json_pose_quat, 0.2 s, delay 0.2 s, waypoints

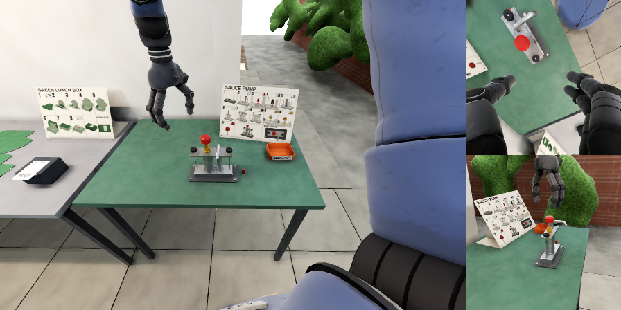R 700 -35 312, 0 0 -100, -55 83 0, 95, tips 0 -64 177, 15 53 178, -15 53 178. Camera 135 -34 607, 69 -26 -67, -36 -93 0
{"arm": {"position": [0.700, -0.035, 0.312], "rotation": [0.002, 0.290, -0.957, -0.001], "gripper": 0.095, "thumb": [0.000, -0.064, 0.177], "index": [0.015, 0.053, 0.178], "middle": [-0.015, 0.053, 0.178]}}

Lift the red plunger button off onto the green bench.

{"arm": {"position": [0.695, -0.076, 0.292], "rotation": [0.001, 0.433, -0.901, -0.003], "gripper": 0.067, "thumb": [0.000, -0.049, 0.177], "index": [0.015, 0.041, 0.178], "middle": [-0.015, 0.041, 0.178]}}
